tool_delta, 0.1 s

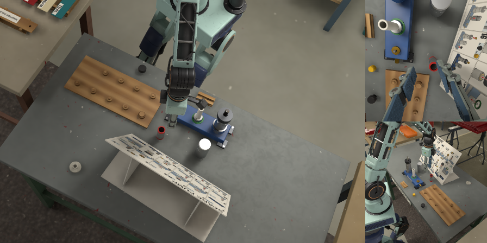R 131 1344 613, 0 100 1, -5 1 -100, 46. Base. Camera 1495, 11 91 40, 99 -12 0

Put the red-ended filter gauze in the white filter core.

R477512520499500470500
